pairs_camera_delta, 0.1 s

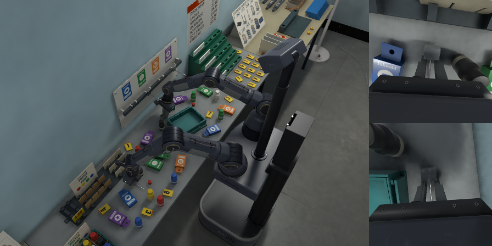R -127 -49 2000, -15 73 66, -69 -56 46, 17. L -283 329 1691, -9 59 80, 52 -66 54, 17. Base. Camera 1533, 0 -63 -77

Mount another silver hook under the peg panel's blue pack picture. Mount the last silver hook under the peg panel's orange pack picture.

R: position x=+0 y=+2 z=+2 rotation rx=+0.0 ry=-0.1 rz=+0.1 | L: position x=+0 y=+1 z=+3 rotation rx=+0.0 ry=+0.0 rz=-0.3 | base forward=+0 left=+0 turn_left=+0.0
